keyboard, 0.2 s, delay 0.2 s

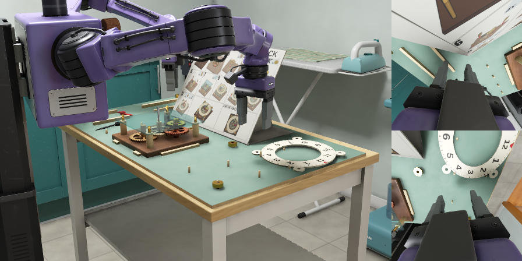R 146 381 1282, 0 100 0, 78 0 -62, 64. L -94 390 1792, 1 100 0, -19 0 -98, 41. Base. Camera 501, -1 30 95, 100 2 0

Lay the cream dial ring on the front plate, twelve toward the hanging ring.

R> d43 f7 s8 e4 x3 L> d1 f12 w10 e14
